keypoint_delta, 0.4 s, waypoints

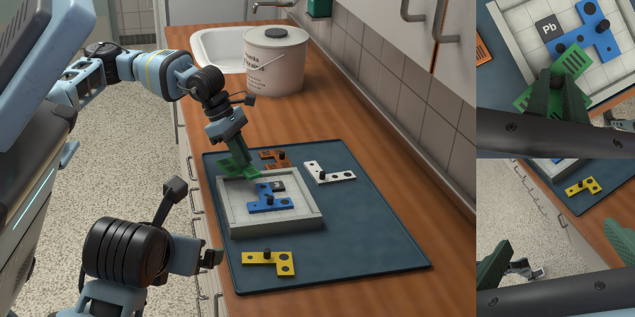R -92 527 604, 18 63 76, 96 4 -26, 110. L 10 684 1105, 43 87 -24, -47 -1 -88, 15. Base. Camera 785, 0 52 85, 100 1 0

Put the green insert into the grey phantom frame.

R500500500 L517504484485500491479500459 B500500500
